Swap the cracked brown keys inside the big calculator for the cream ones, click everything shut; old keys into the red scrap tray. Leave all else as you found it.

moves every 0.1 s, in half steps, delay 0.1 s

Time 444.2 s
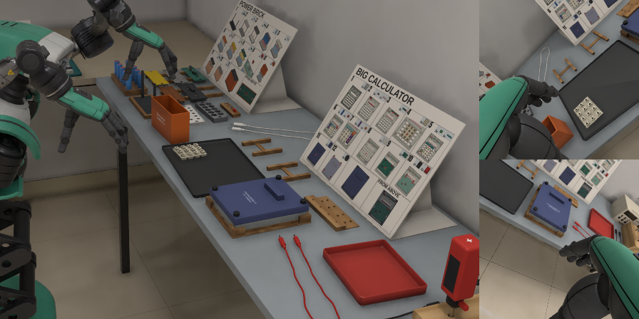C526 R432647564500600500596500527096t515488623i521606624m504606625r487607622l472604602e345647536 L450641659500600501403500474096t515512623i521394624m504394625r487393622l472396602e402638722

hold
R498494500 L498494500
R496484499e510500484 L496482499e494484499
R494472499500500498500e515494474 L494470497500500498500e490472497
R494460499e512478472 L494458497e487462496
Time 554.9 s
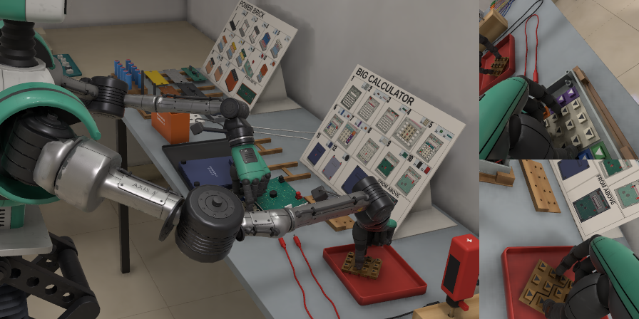C526 R574692545500600500534500594022t515523624i516574625m506545563r490543556l478542551e496638480 L513694594500600500458500591030t515484624i515422626m507455563r490458556l478458551e426652643

Rt501501499i500497499m500499505r500499502l501499503 Lt501500500i500500501
Rt500492500i499504500m500498510r500498505l501498506 Lt500501500i500499500
Rt500489500i500507500m500500508r500497508l501498507 Lt500501500i500498500
Rt500490500i500508500m500500506 Lt500502500i500497500
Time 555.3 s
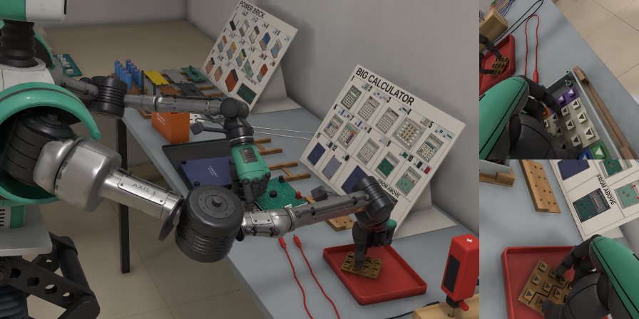C526 R574692545500600500534500594025t515519624i515576625m506543570r490541560l479540555e496638480 L512694594500600500458500591032t515485624i515421626m507455563r490458556l478458551e426652643

Rt500495500i500504500m500500503r500499505l500499503 Lt500503500i500498500
Rr500500502 Li500497500
hold
Lt499504500
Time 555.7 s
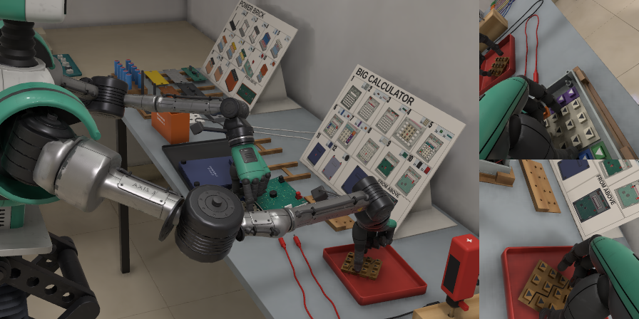C526 R574692545500600500534500594036t515512624i515582625m506544574r490540566l479539559e496638480 L513694594500600500458500591033t515485624i515420626m507455563r490458556l478458551e426652643

Li500496499
R500488500 L500494500t500505500
R500470502 L498480500
R497448508 L499466504
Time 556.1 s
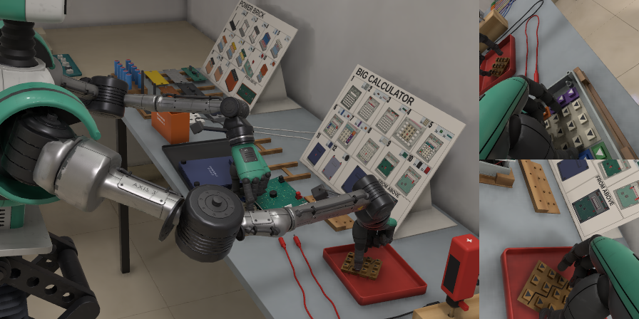C526 R574690545500600500534500594036t515512624i515582625m506544574r490540566l479539559e496638480 L512693594500600500458500591037t515488624i515417625m507455563r490458556l478458551e426652643

R492434517 L497458506t500501500i500501501m500500502r500501502l500501501
R489434524 L495460509t500499501i500502501m500501505r500503503
R487446526 L495466511t500498500m500502507r500501506l501502505
R491464519 L497476508t500498500m500501507r500500504l501501503
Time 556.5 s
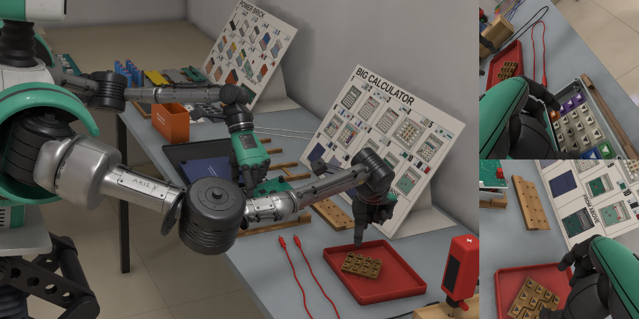C526 R572678549501600500534500594036t515512624i515582625m506544574r490540566l479539559e497634479 L512685595500600500458500591038t515490624i515418626m507456567r490460558l478459552e426650645

R495484509 Lm500500506r500500503l501501505
R498496502 Lr500500502l500501504
Lr500500502l500501504
Lr500500502l500500502
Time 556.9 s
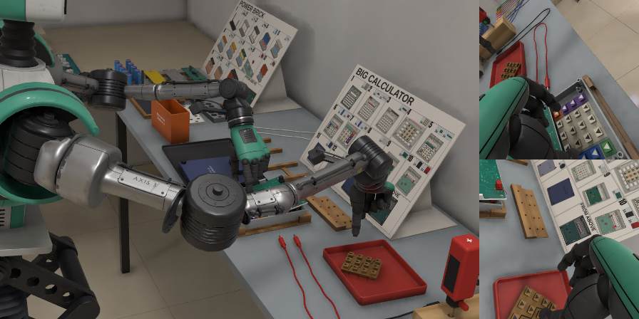C526 R571675550501600500534500594036t515512624i515582625m506544574r490540566l479539559e497633479 L511683596500600500458500591036t515488624i515418626m507456574r490460563l479461558e426649646

Lt500501500i500499500
Lt500506501i500493501
Lt500514501i500485500r500500501
Lt500520499i500480498
Lt500518498i500484497r500500501
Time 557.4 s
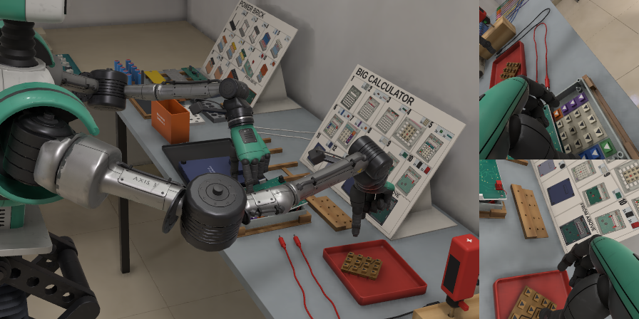C526 R571675550500600500534500594036t515512624i515582625m506544574r490540566l479539559e497633479 L511683596500600500458500591052t515498625i515406626m507456574r490460565l478461559e426649646

Lr500500501
hold
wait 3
Rt500498501i500503501
Rt500490501i500511501
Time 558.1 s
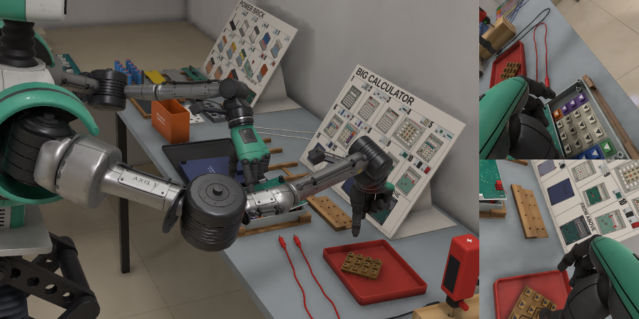C526 R571675550500600500534500594036t515512624i515582625m506544574r490540566l479539559e497633479 L511683596500600500458500591072t515513623i515394624m507456574r490460566l478461559e426649646

Rt500482500i500519499
Rt500480498i500519497
Rt500486498
hold
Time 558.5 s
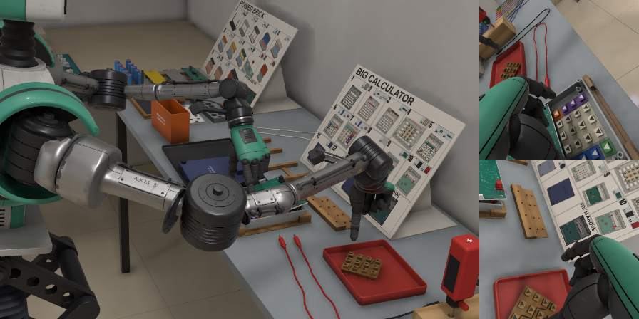C526 R571675550500600500534500594066t515492624i515603624m506544574r490540566l479539559e497633479 L511683596500600500458500591072t515513623i515394624m507456574r490460566l478461559e426649646

hold
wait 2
R484500514500490498500t500509501i500489502 L510494525503496494500t500491502i500510502
R466502531499480496500t500514502i500483500 L520488554504492487500t500485502i500515502
R452504547501474492500t500514499i500483495e500504498 L527484577506490485500t500485499i500516497
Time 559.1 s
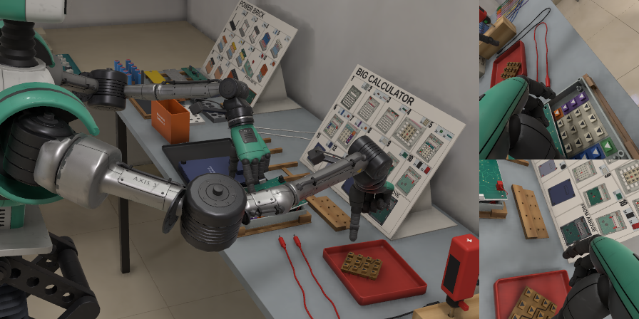C526 R570675551501600500531500595068t515490624i515603624m506544574r490540566l479539559e497633479 L512682598501600501457500590069t515511623i515397624m507456574r490460566l478461559e426649646

R447504554501470492500t500512493i500487487e500504500 L530486585508490483500t500489495i500512491
R443504554501468492500t500511487i501489485e501508506 L533492574508490483500t500491489i500511484
R441506555501466492500t501511484i502490489e499510510 L530506554508492487500t501489484i501510486
R441504555501466490500t501510488i502490495 L526518527505494491500t501490487i502510492
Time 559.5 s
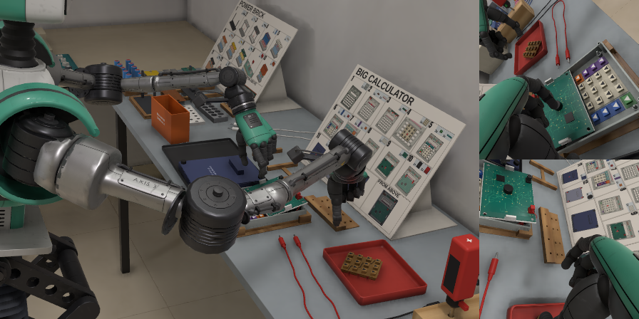C526 R559676562507600501510499599038t515509618i515580612m506544574r490540566l479539559e497634479 L519680614513599506451501587040t515492619i515418616m507456574r490460566l478461559e423647650

R441506557501466490500t501512494i501491499 L520530501t501488493i501510498
R441506557501466492500t501510498i501488500 L515532490502500498500t501490498i501511500
R445508554501468492500t501510500i501489500 L513524490t501489499i501512500
R453514551501474494500t501507500i501495500 L507514493i501505500
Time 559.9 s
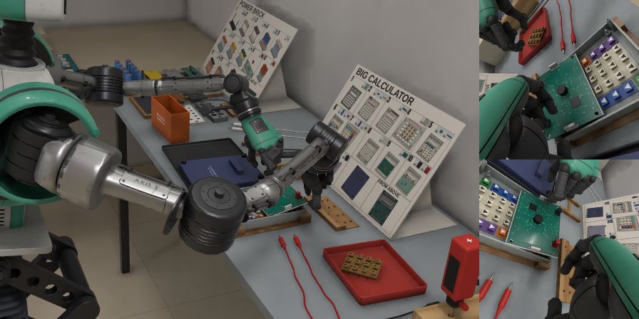C526 R547677574514599504485499599017t516523606i517567608m506544574r490540566l479539559e497636483 L524685617517598509449501586019t517478607i517431608m507456574r490460566l478461559e424648648

R462520546501480494500t501505500i501496500 Lt501495500i501505500
R475528538499486496500t500506500 Lt500495500i500504500
R486534530t500498499i500496499 Lt500498500i500501499
R493532521t500505496i501490495m500500498r500501498l500501498 Lt500498498i501507497m500500499r500500499l500500499
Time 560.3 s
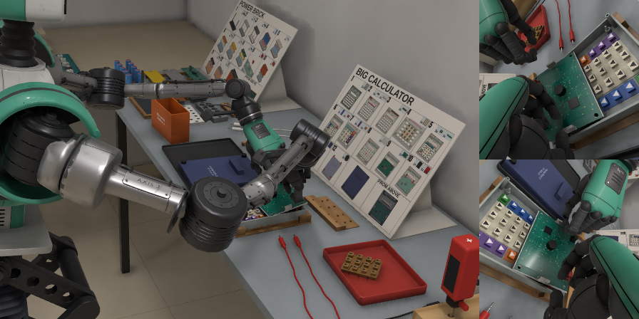C526 R539681584518598506469500595005t518531607i519560608m506544574r490540566l479539559e497639489 L525687616517598509449501586006t517469607i518439608m507456574r490460566l478461559e425648647

R496524515t500502500i499500500m500500501r500500501l501500500e499504510 Lt500501500i500501500m500500501r500500501l501500500
R497512508502500500500i499503501m500500501r500500501l500500501 Lt500498500r500500501
Rt500499501i499502501m500500501r500500501 Lt501492497i501505497m500500499r500500499l500500499
Rt500501501i500502501 Lt500499500i500499500m499500500r500499500l500500501
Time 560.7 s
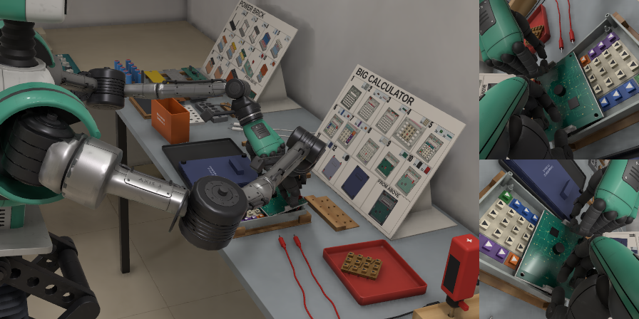C526 R538687588518598506469500595001t517534606i519557607m506543574r490540566l479539559e497641492 L525687616517598509449501586004t517468606i518442608m507456574r490460566l479461559e425649647

Lt500500501r499500500l500500501
R500500500 Lm500500501r500500501
R502506500500500498500 L500506502500498500500
R502514498 L501514504502498498500
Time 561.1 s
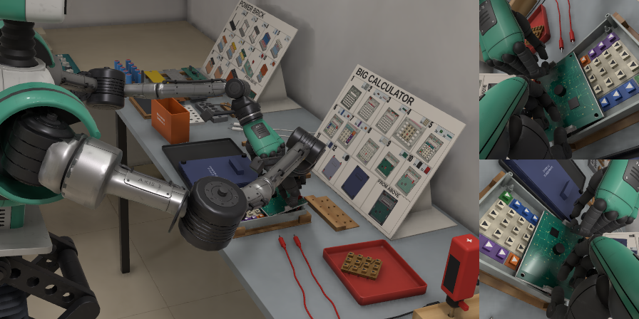C526 R538687588518598507469499595001t517535607i519559608m506543574r490540566l478539560e497641491 L525687616517598509449501586001t517465606i519441607m506456574r490460566l479461560e425648647

R500514498 L501516504
R502510500 L500512502
R502510502 L500510502
R502510502 L500510502
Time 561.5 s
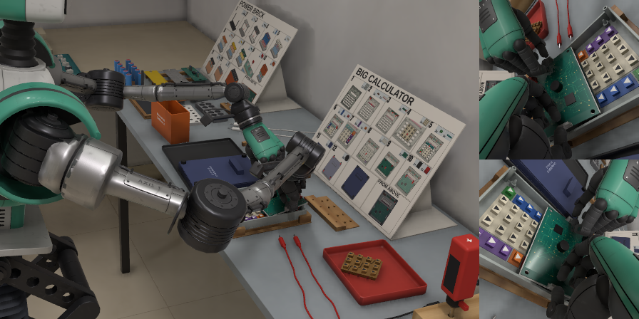C526 R538690588518598507469500595001t517535607i519559608m506543574r490540566l478539560e496642492 L525690617518598510448501585001t517465607i518441607m506456574r490460566l479461560e424650647

R500506500 L502506500
hold
hold
Rt500500499
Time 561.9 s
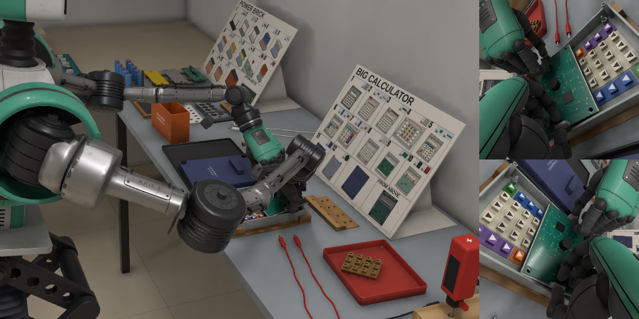C526 R539691588518598507469500595001t517535607i519559608m506543574r490540566l478539560e496642492 L526691617518598510448501585001t517465607i518441607m506456574r490460566l479461560e425650646

R500500500t500502499i500497500 Lt500497500i500502501
Rt500504500i500495500 Lt500494500i500504501
Ri500495500 Li500505500
Rt500498500i500495500 Lt500502499i501506499
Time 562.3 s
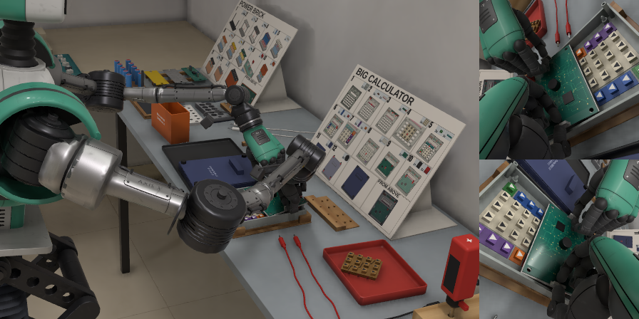C526 R539691588518598506469500595000t517537607i519556608m506543574r490540566l478539560e496642492 L526691617518598510448501585000t517462607i518444609m506456574r490460566l479461560e425650646

Rt500499499i500499499 Lt500500499i500502499
Rt501504497i501496497m500500498r500500499l501500498 Lt501495496i501504497m500500498r500500498l500500498
Rt502509495i502493495m500500497r500500497 Lt502489494i502508494m500500497r500500497
Rt502513493i503489493m500500497l501500497 Lt501492496i501507496m500500497l501500497
Rt501512494m500500497r500500497 Li501508496m500500497r500500497
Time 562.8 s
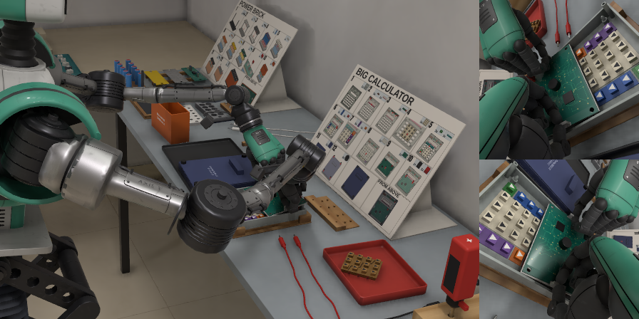C526 R539691588518598507469500595000t518537605i520553607m506543572r490540565l479539558e496642492 L526691617518598510448501585000t518462606i520446607m507456572r490460565l479461558e425650646

Rm500500497r500500497l501500497 Lt501492496m500500497r500500497l501499497
Rm500500497r500500497 Lt501494497i501506496m500500497r500500497
Rm500500497r500500497l500500498 Lt501495498i501505497m500500497r500500497l500500498
Rm500500497r500500497l500500498 Lm500500497r500500497l500500498
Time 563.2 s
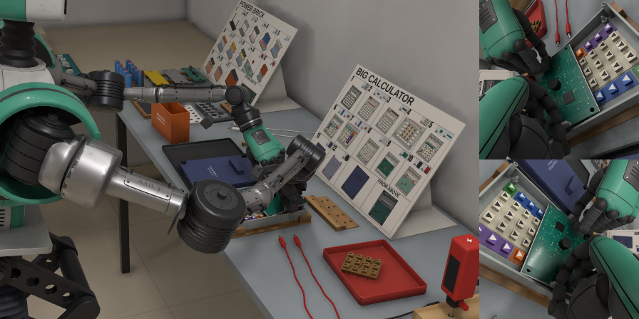C526 R539691588518598507469499595000t517538606i519553607m507543569r490540561l479539555e496642492 L526691617518598510448501585000t518461606i519446608m507456569r490460561l479460555e425650646

Lm500500497l500500498
Rm500500497r500501498l500501498 L500498500498500502500m500500497r500499498l500499498
R498498498498502502500 L500494500
R498492498499502504500 L500490498498500502500
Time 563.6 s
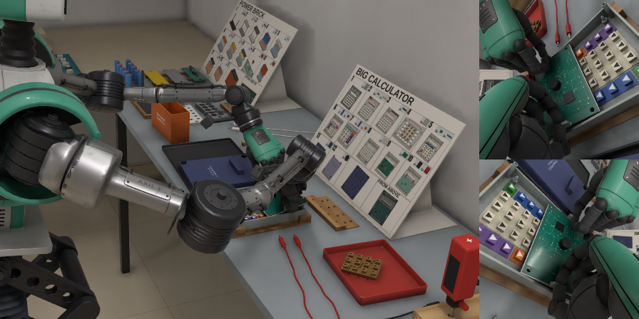C526 R539691588518598507469499595000t517538606i519553607m507544565r491540558l479540553e496642492 L526691617517598509448501586000t518461606i519446608m507456565r491460558l479460553e425650646

R496488499499500504500m500501499r499501499l500501499 L498486498499500504500m500499499r499499499l500499499
R494484499499500504500 L495484497499500504500e505486505
R492484497497500505500 L491484495499500506500
R481484493497500506500r500501499l500501499 L481486493497500508500r500499499
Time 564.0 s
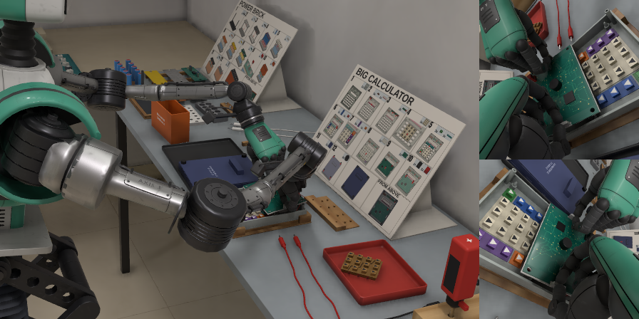C526 R538689587515599506469499595000t517538606i519553607m507544563r490541557l478541551e496642492 L525689617515599508448501586000t518461606i519447608m507455563r490459557l478459551e426648647

R472490488495500509500 L470490486495500511500
R465496483493500511500 L463496483493500511500
R461502481494500513500 L461502483493500511500
R461510483496500513500 L464510485495500511500
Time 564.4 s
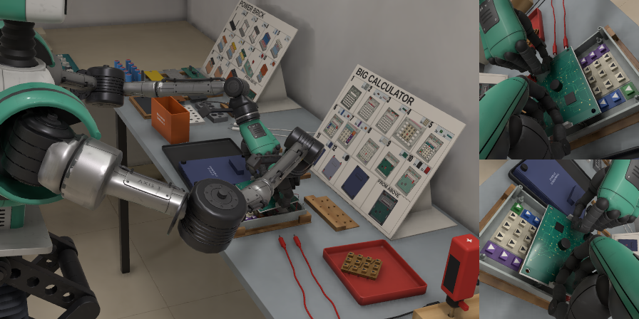C526 R532687585509600502469501595000t517538606i519553607m507544563r490542556l478542551e496641490 L519687614508600505448500586000t518461606i519447608m507455563r490458556l478458551e424648648

R466514485495500511500 L468514486497500510500
R472514488e498500484 L472516488497500508500
R480512489499500504500 L478512489
R487510494498500502500 L485510492498500502500
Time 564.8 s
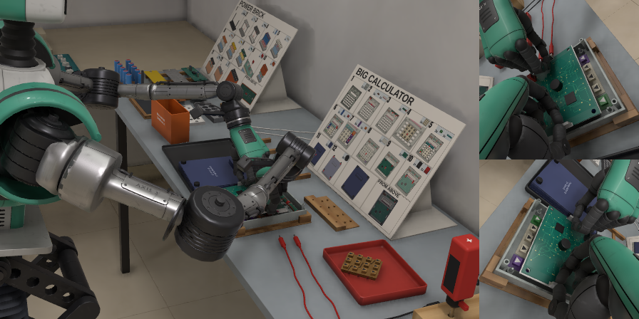C526 R525690581502600499469501595000t517538606i519553608m507544563r490542556l478542551e496642486 L512690611501600502448499586000t518461606i519446608m507455563r490458556l478458551e420650650

R491508495498500502500 L489508495
R496504499
L498500500
hold
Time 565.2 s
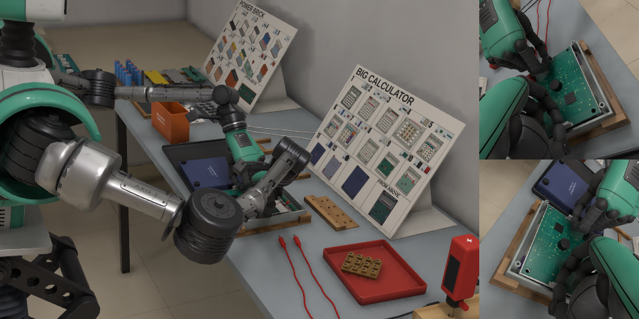C526 R523692580501600499469502595000t517538606i519553608m507544563r490542556l478542551e495643485 L510692610500600502448499586000t518461606i519447608m507455563r490458556l478458551e419651650

hold
R497498496498502502500 L500498498499502504500
R495498495497504505500 L500498498497504506500
R497500496
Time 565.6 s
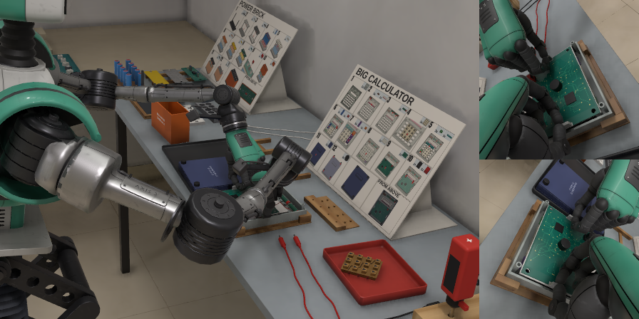C526 R522692580500600498469502595000t517538606i519553608m507544563r490542556l478542551e495643485 L510692610498600501449498586000t518461606i519446608m507455563r490458556l478458551e419651650

R498502498 L500502500
R500504500 L498504500i501506496r500499499
R500504500 L498506500
R500504500 L498504500
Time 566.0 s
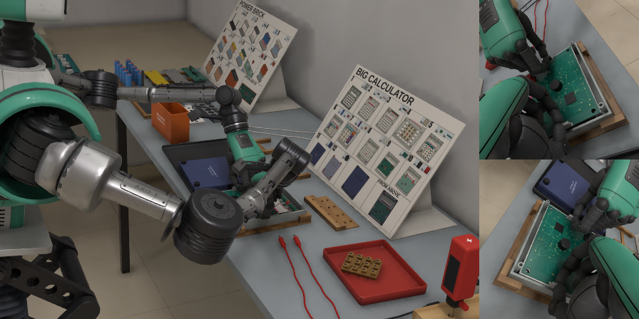C526 R522692580499600497470502595000t517538606i519553608m507544563r490542556l478542551e495643485 L510692610497600500450498587000t518461606i520446608m507455563r490457556l478458551e420651649

R500506498 L500504500
R500506498 L500504500
R500504498 L500504500
hold
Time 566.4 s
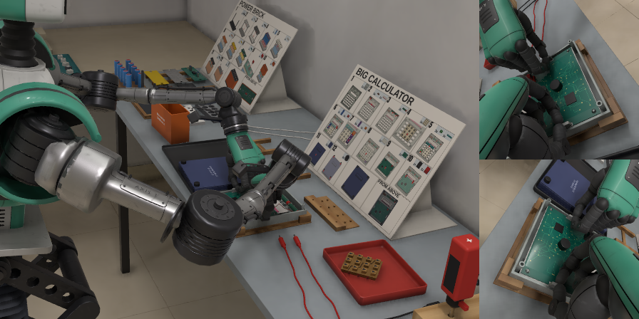C526 R522694580499600497470502595000t517538606i519553608m507544563r490542556l478542551e495643485 L510693610497600500450498587000t518461606i520446608m507455563r490457556l478458551e420651649

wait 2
Rt501505497i501494496 L500500500t500498499i500503498
Rt500499500i500499500 Lt501500500i500501500
Ri500501500 Lt500501500i500499500
R500500500t500498500i500502500 Lt500502500i500498500
Rt500497500i500503499 Lt500503500i500497500
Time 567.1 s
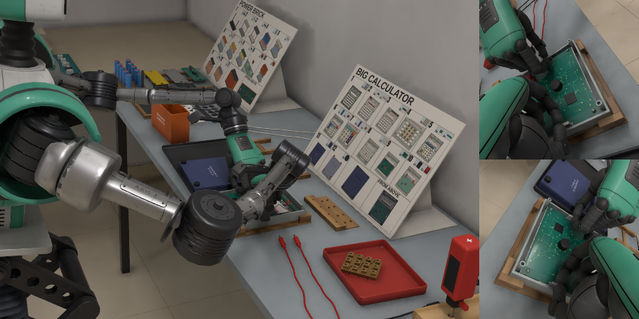C526 R522694580499600497470502595000t517538606i519554608m507544563r490542556l478542551e495643485 L510694610497600500450498587000t518461606i520446608m507455563r490457556l478458551e420651649

Rt500496500i499506500m500500502r500499502l500499501 Lt500506501i500493500m500501503r500502502l500501501
Rt500496500i499506500m500499506r500497503 Lt500504500i499494500m500500506r500501504l500501503
Rt500498501m500498507r500499505l501498505 Lm500500506r500503505l500501503
Rm500499507r500500504l501499504 Lm500500506r500501506l501502506
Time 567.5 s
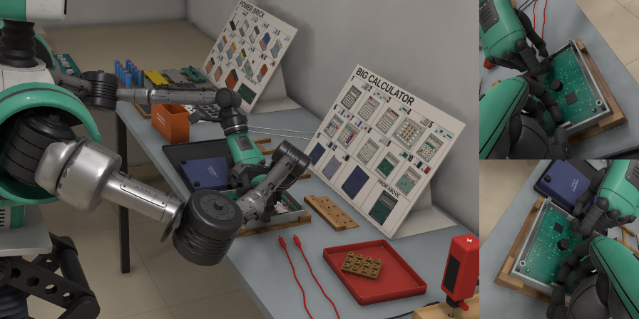C526 R522694580499600497470502595003t517534606i518560608m507544566r490541558l478541551e495643485 L510694610497600500450498587003t518467607i519440608m507456566r490459558l478459552e420651649

Rm500500505r500500503l501499506 Lm500501505l500500503
R500492498m500500502r500500502 L498492500r500499503l500500503
R500480498m500501502r500500502l500499503 L498480502m500500502r500500502l500500502
R501470496t501500500r500500502 L499470504r500500502
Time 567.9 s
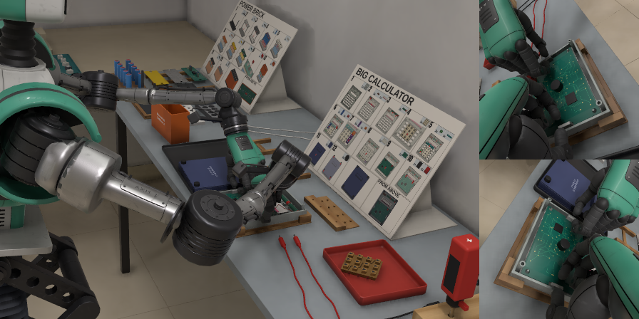C526 R522693580499600497470502595004t517533607i518561608m507543573r490540562l479539558e495643485 L510693610497600500450498587004t518467606i519439608m507457573r490459564l478460557e420651649

R501468496r500500502l500500501 L497468505
R501476496r500500502 L497476505r500500501l501500501
Rr500500502
R500496500 L500498500
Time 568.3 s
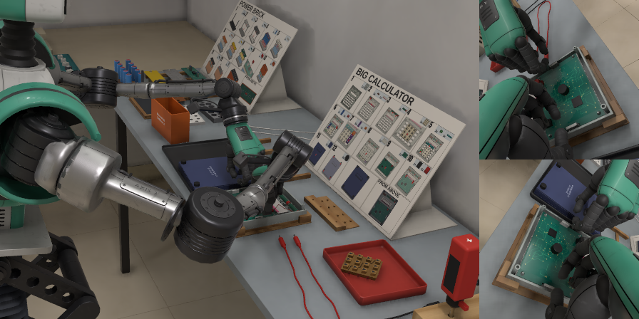C526 R522688579499600497470502595005t518533607i518561608m507544574r490540565l478539559e496641484 L509687611498600500450498587005t518467606i519439608m507456574r490460566l479461559e420649650

hold
hold
L490492518500490500500
R497498505 L483484537500478498500
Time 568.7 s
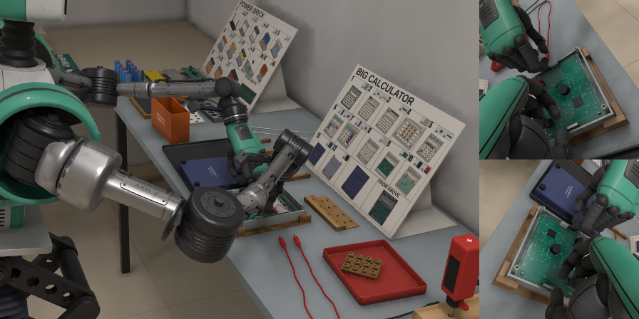C526 R522687579499600497470502595005t518533607i518561608m507544574r490540566l478539559e496641484 L509687611497600500449498586005t518467606i519439608m507456574r490460566l479461559e420649650

R489498522502502500500 L477478552499470496500
R480500541502506500500 L474478558501466496500
R470508561502508498500 L478478558502464498500e446482534
R464512572504508497500 L485480553500462498500
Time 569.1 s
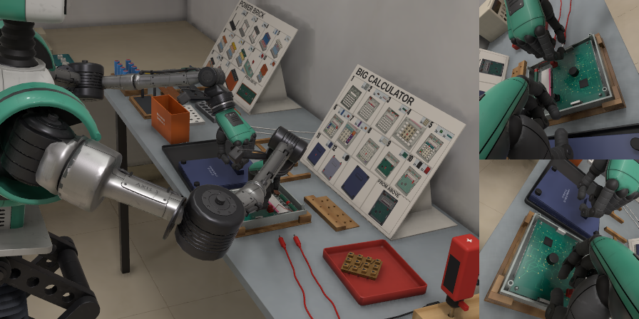C526 R520688585499600498473502596005t518533607i518561608m507544574r490540566l478539559e496642486 L504683622500600500431500572005t518467606i519439608m507456574r490460566l479461559e410648657

R468518561504506497500e501506538 L496482545500462498500
R478522543502506498500 L505488538500462500500
R491522521 L510490531500464500500
R497522506 L512490531500464500500
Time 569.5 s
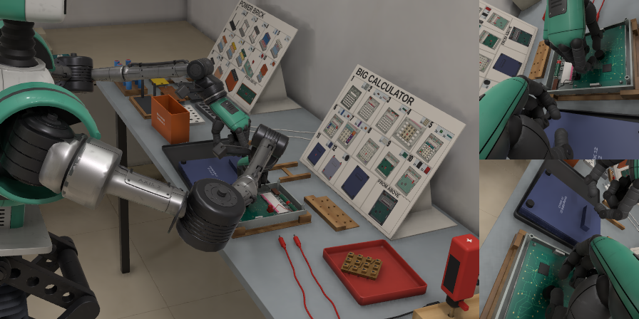C526 R514692597500600499477501597005t518533607i518561608m507544574r490540566l478539559e496643494 L504680631500600500413500550005t518467606i519439608m507456574r490460566l479461560e403645661

R500518498 L512490531500462500500
R498514498 L512490531500462500500
Rt500499501 L512490531500462500500
L512492531502462500500
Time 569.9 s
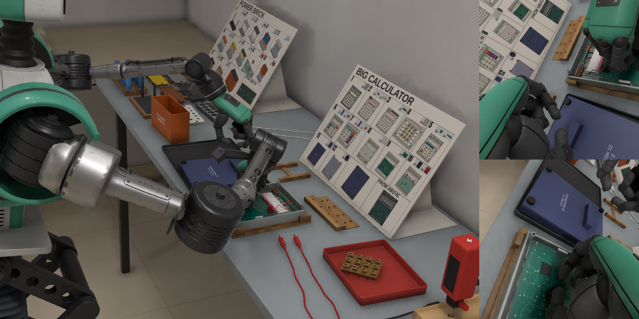C526 R514694597501600500478500598004t517534605i518561608m507544574r490540566l478539559e495644495 L506677638500600499403500524005t518467606i519439608m507456574r490460566l479461559e402644662

R498502500t500498502 L512498527502462500500
R498492500t500498503 L509506521500464500500
R500476500 L506514513500464500500
R500464500 L503520504500462500500
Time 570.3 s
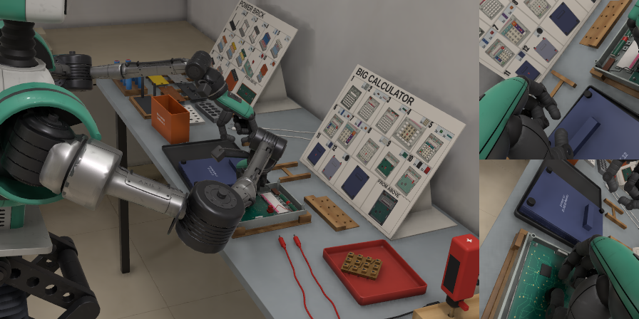C526 R514693597500600499478501597006t517532607i518561608m507544574r490540566l478539559e496644495 L508678643500600500400500497005t518467606i519439608m507456574r490460566l479461559e402644662

R500472500t500501500 L500524498502462500500
Rt500501499 L498524498502466500500
L500522500500472500500e505506495
L500516500500478500500
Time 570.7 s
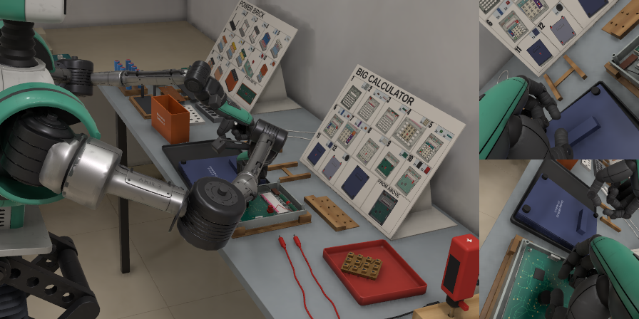C526 R514688597500600500478500597005t517532607i518561608m507544574r490540566l478539559e496643495 L508683643501600500404501471005t518467606i519439608m507456574r490460566l479461559e403647660

L500508500
R500498498 L498502500500496500500
hold
L500498500
